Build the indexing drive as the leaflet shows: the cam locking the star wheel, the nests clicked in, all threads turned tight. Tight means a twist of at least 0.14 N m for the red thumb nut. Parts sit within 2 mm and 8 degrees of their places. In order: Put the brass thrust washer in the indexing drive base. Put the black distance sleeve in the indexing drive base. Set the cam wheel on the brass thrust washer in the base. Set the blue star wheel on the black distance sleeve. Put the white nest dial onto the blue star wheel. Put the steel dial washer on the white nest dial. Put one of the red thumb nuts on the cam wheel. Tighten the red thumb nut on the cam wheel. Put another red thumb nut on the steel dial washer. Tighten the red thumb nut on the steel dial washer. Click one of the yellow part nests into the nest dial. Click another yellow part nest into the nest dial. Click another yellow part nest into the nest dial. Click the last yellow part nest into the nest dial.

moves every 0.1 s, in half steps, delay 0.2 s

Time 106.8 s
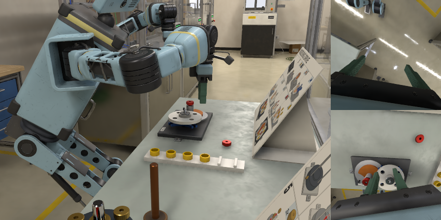C518 R538577507499600500517500401038e487538450 L508560646500600500494500600110e467520710

R534500427500418500500
R534500427499416498500e486496489
R532508428499418498500e486496489
R531520430499422498500
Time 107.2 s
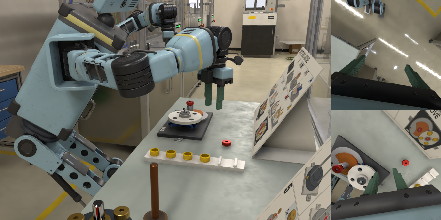C518 R545577492499600500566501425038e485539448 L508560646500600500494500600110e467520710

R527538444499436498500
R519552465499458498500
R509560481500478500500
R502558493500492500500
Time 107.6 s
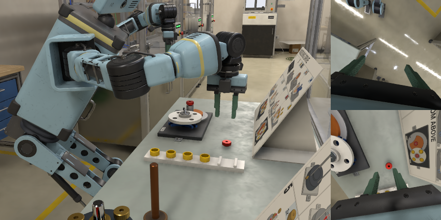C518 R552583477500600500597500474038e482541446 L508560646500600500494500600110e467520710

R502544499
R501528502
R500512500
hold
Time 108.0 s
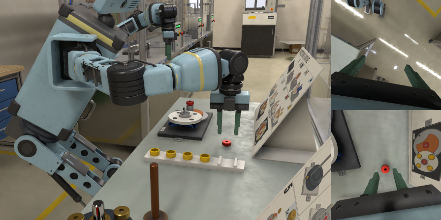C518 R552594475500600500598500481038e481545445 L508560646500600500494500600110e467520710

R500500500
hold
hold
R498510501
R496520499
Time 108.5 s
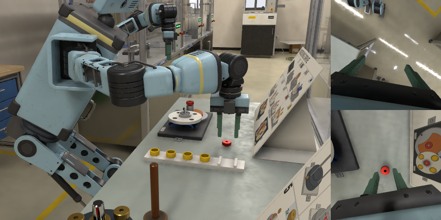C518 R552595475500600500598500480038e481545445 L508560646500600500494500600110e467520710

R495522497
R498520499
R500518500
R500514500
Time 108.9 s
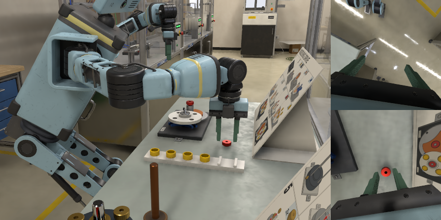C518 R552600475500600500598500480038e481546445 L508560646500600500494500600110e467520710

R500508500
hold
hold
R500500500500500500478
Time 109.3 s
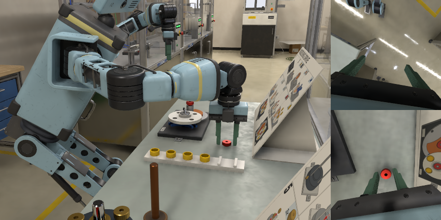C518 R552602475500600500598500480038e481547445 L508560646500600500494500600110e467520710

hold
hold
hold
hold
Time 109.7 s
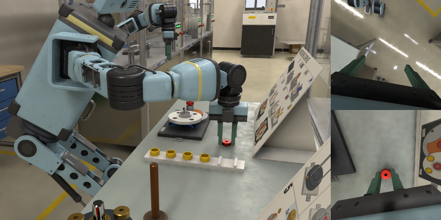C518 R552602475500600500598500480027e480547445 L508560646500600500494500600110e467520710

hold
R500478500
R500456500500498500500
R497430503500494500500
R493418506500488500500e502468501
R489428512500478500500
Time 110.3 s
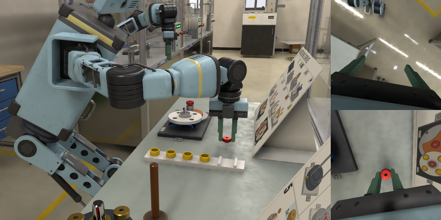C518 R552597475500600500598500481027e481546445 L508560646500600500494500600110e467520710

R485450519500464500500
R474464531500442500500
R463470543498422501500
R455480551498406501500
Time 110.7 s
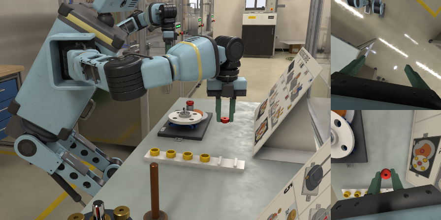C518 R549582478500600500600500498027e481540445 L508560647500600500494500600110e467520710

R452492556501396502500
R450500557501394502500e498494499
R450500557501392502500
R448500557500390500500
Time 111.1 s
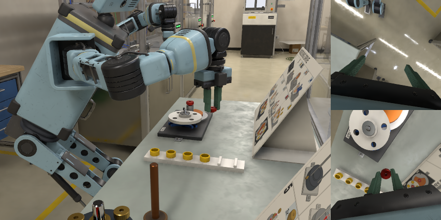C518 R540578488500600500579500562027e479540444 L508560647500600500494500600110e467520710

R449502559500390500500
R451500559501392502500
R454502554499400502500e516500510
R467512537501428502500e511498509
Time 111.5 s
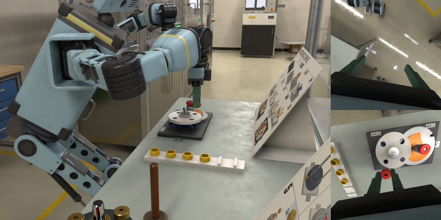C518 R528578503500600500498500600027e481540445 L508560646500600500494500600110e467520710

R481520520501460502500
R492516509500482500500
hold
hold
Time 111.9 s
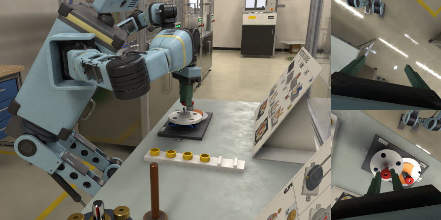C518 R522580510499600499454500589027e482540446 L508560647500600500494500600110e467520710

hold
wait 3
R500508500
R500514500501500502500
R500518500
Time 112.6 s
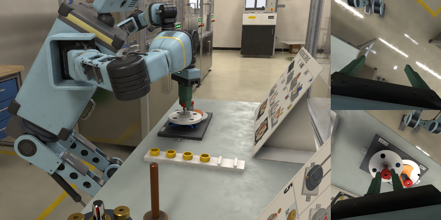C518 R522581510499600499452500588027e482541446 L508560646500600500494500600110e467520710

R500516500
hold
R500502500
hold
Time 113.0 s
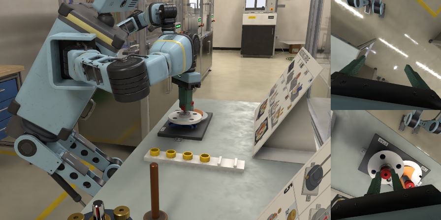C518 R522584510499600499452500588027e482542446 L508560646500600500494500600110e467520710

hold
R500500500500534500500
R500500500500570500500
R500500500500594500500
R500500500498608501500e499496498
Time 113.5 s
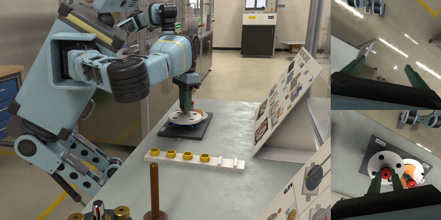C518 R522584510498600499476500597027e482542446 L508560646500600500494500600110e467520710

R500500500498612501500
R500500500498614501500
R500500500496614501500e502494501
R500500500496614501500
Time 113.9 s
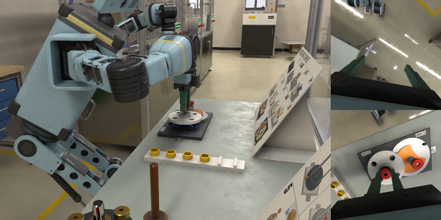C518 R522584510498600500556501583027e482542446 L508560646500600500494500600110e467520710

R500500500496614501500
R500500500498614501500
R500500500498614501500e500494500
R500500500498616501500
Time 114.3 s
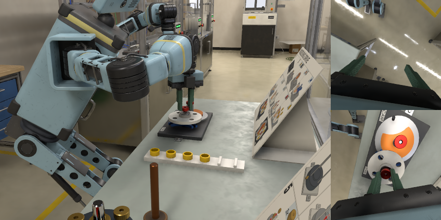C518 R522584510499600499599502513027e482541446 L508560646500600500494500600110e467520710

R500500500498614501500
R500500500498614501500
R500500500498616499500e500492500
R500500500498616499500
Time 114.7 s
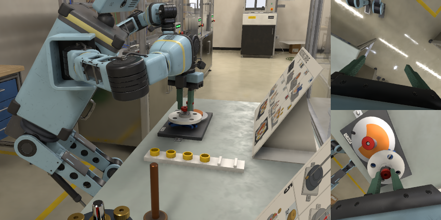C518 R522585510498600499574501433027e482541446 L508560646500600500494500600110e467520710

R500500500498614499500
R500500500496614499500
R500500500496614499500e502494501
R500500500496616499500
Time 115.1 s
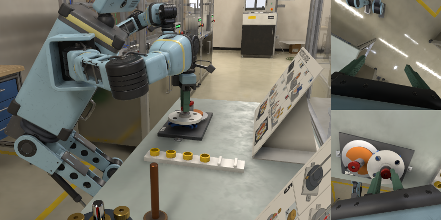C518 R522585510499600499497499400027e482540446 L508560646500600500494500600110e467520710

R500500500498614501500
R500500500498614501500
R500500500496616501500e502496499
R500500500498612501500
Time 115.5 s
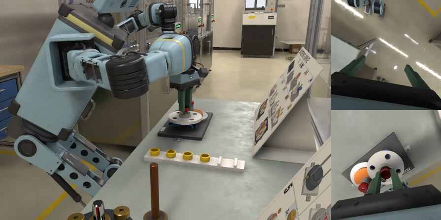C518 R522585510499600499429499430027e482540446 L508560646500600500494500600110e467520710

R500500500498602501500
R500500500500578500510e498492499
R500500500500516500508
R499500498501454502500
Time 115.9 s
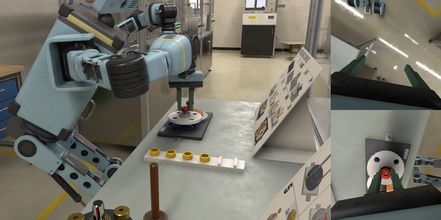C518 R522585510499600499400499506033e481539445 L508560646500600500494500600110e467520710

R500502500501414502500
R500500500500396500500
R500500500502392499500
R500500500502390499500e497498497
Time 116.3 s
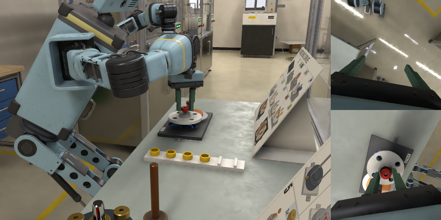C518 R522585510498600499411498454035e482539446 L508560646500600500494500600110e467520710

R500500500500390500500
R500498500500388500500
R500500500502388501500
R500500500502390501500e497500497
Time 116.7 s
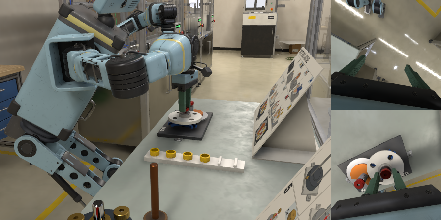C518 R522585510499600499474499403035e482540446 L508560646500600500494500600110e467520710

R500500500500390500500
R500500500502390499500
R500502500502390501500
R500500500502390499500e501498502
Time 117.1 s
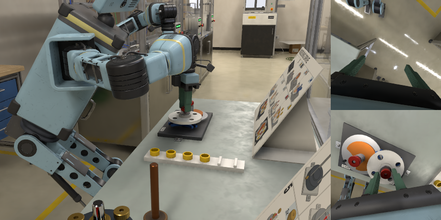C518 R522585510499600499545500411035e482540446 L508560646500600500494500600110e467520710

R500500500500390500500
R500500500500390500500
R500500500502388499500
R500500500502390501500e497498497
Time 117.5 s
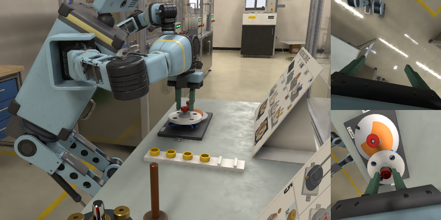C518 R522585510498600499596501472035e482540446 L508560646500600500494500600110e467520710

R500500500501390502500
R500498500500390500500
R500500500502388499500
R500500500502390501500
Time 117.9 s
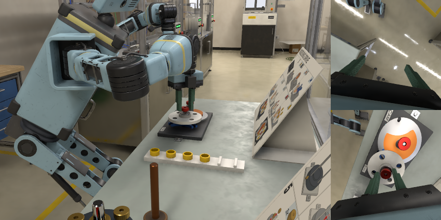C518 R522585510498600499579502561035e482541446 L508560646500600500494500600110e467520710

R500500500501390502500e502498501
R500500500500390500500
R500500500502390499500
R500500500502392499500
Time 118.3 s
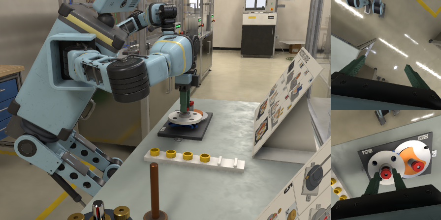C518 R522585510498600499508501600035e482542446 L508560646500600500494500600110e467520710

R500500500500404500500e500496500
R500500500500428500481
R500500500500488500500
R500502500500552500500
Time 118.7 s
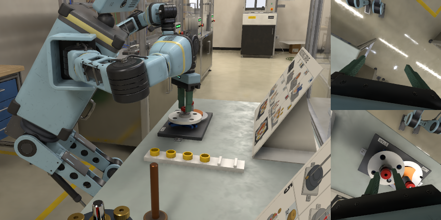C518 R522584510499600499446500584034e482542446 L508560646500600500494500600110e467520710

R500502500498592501500
R500502500498612501500
R500502500500618500500e498492499
R500502500498620501500
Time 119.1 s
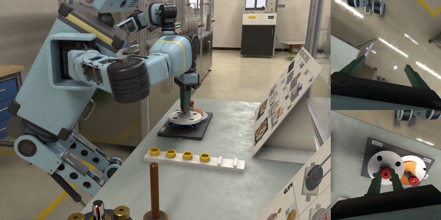C518 R522584510498600499496501600026e482542446 L508560646500600500494500600110e467520710

R500502500498620501500
R500502500498618499500
R500502500498618499500
R500502500498618501500e500494500
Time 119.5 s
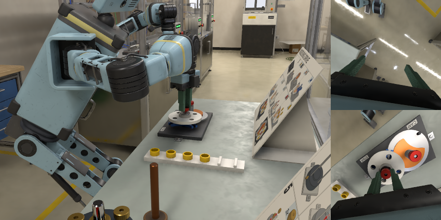C518 R522585510499600499576501565026e482541446 L508560646500600500494500600110e467520710

R500502500498618501500
R500502500498618501500
R500502500498620501500
R500502500498618501500e499496498
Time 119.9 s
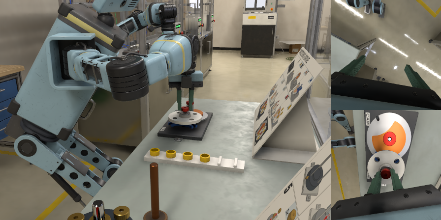C518 R522585510499600499600501493026e482541446 L508560646500600500494500600110e467520710

R500502500498618501500
R500502500498618501500
R500502500498618499500e500496500
R500502500498620499500
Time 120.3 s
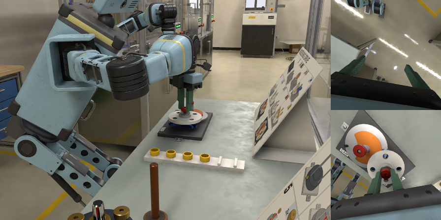C518 R522585510498600500548501412026e482541446 L508560646500600500494500600110e467520710

R500502500498620501500
R500502500498618501500e500496500
R500502500498618501500
R500502500496620501500
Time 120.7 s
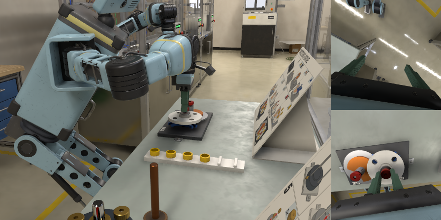C518 R522585510499600500462500408026e481540445 L508560646500600500494500600110e467520710

R500502500496620501500e502494501
R500502500498616501500
R500502500498602501500
R500502500498584501500
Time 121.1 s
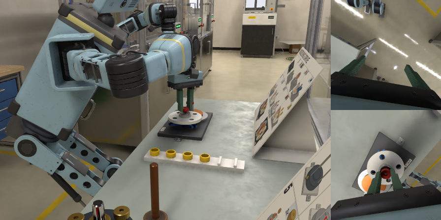C518 R522585510499600500404499471026e481539445 L508560646500600500494500600110e467520710

R500502500498550501500
hold
hold
hold
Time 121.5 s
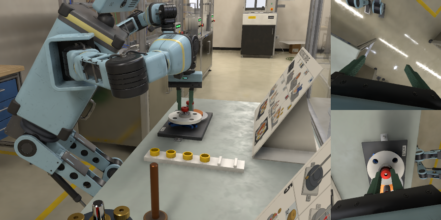C518 R522585510499600499401499511026e481539445 L508560646500600500494500600110e467520710

R500502500501466502510
R500502500501428502509e499500498
R500500500502402499500
R500498500502388499500
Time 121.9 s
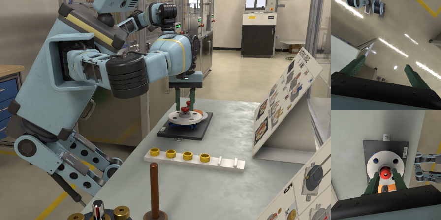C518 R522585510498600499401498486035e482539446 L508560646500600500494500600110e467520710

R500498500500382500500e499500498
R500500500500382500500
R500500500502382499500
R500500500502380501500e500502500
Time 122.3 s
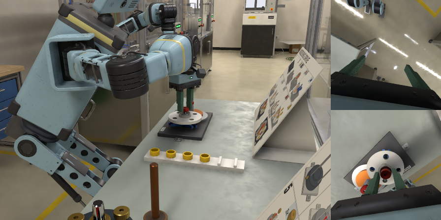C518 R522585510498600499446498416035e482540446 L508560646500600500494500600110e467520710

R500500500501380502500
R500500500502382499500
R500500500502382499500e498498499
R500500500502382499500
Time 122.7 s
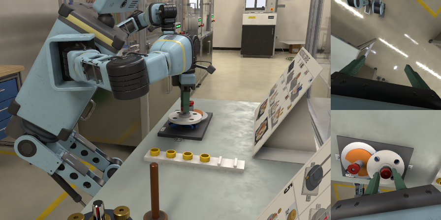C518 R522585510498600499532500405035e482541446 L508560646500600500494500600110e467520710

R500500500502382499500
R500502500501382502500
R500500500500380500500e503498503
R500500500502382499500
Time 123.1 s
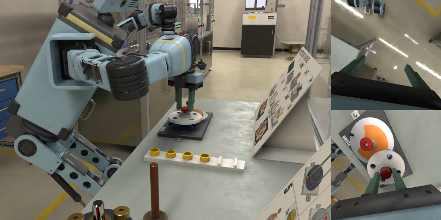C518 R522585510498600499594501465035e482541446 L508560646500600500494500600110e467520710

R500498500502382501500
R500500500501382502500
R500500500500382500500e499502498
R500500500502380499500
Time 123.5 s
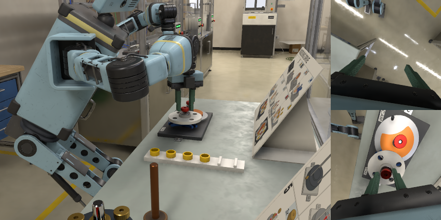C518 R522585510498600499586502551035e482542446 L508560646500600500494500600110e467520710

R500500500502380501500
R500500500501382502500e499496498
R500500500500382500500
R500500500502386499500
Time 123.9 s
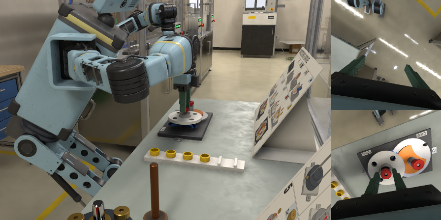C518 R522585510498600499513501599035e482542446 L508560646500600500494500600110e467520710

R500500500502396499500
R500500500500420500481
R500500500500486500500
R500500500500552500500e501492502
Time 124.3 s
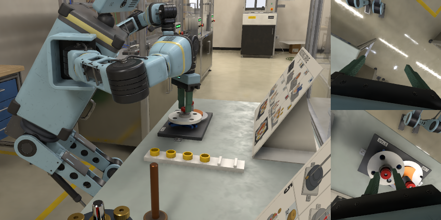C518 R522585510499600499442500582028e482543446 L508560646500600500494500600110e467520710

R500500500498594501500
R500500500498610501500
R500500500498616501500
R500500500498618499500e500496500
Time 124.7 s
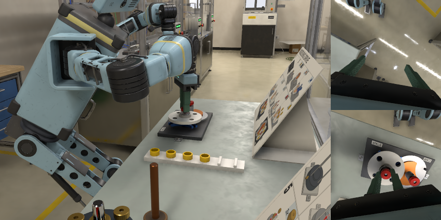C518 R522585510498600499497500600027e482542446 L508560646500600500494500600110e467520710

R500500500498620499500
R500500500498618501500
R499500498498620501500e500496500
R499500498496618501500
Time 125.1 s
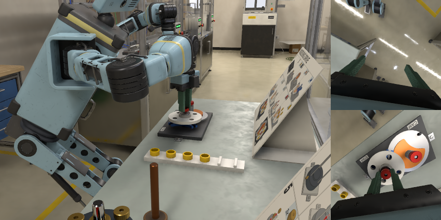C518 R522585510499600500576501565027e482542446 L508560646500600500494500600110e467520710

R499500498496618501500
R499500498498620501500e500494500
R499500498498618501500
R499500498498620501500
